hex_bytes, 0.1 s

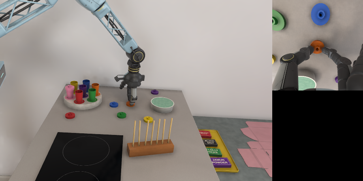R 16 652 1250, -2 100 6, -26 -7 96, 23, tips 0 -23 176, 30 125 157, 0 23 178, -30 124 157. Camera 687, 3 43 90, 100 -7 0

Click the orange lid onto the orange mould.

8027FC806800800800E9D8008158008008008008007ED800800800800
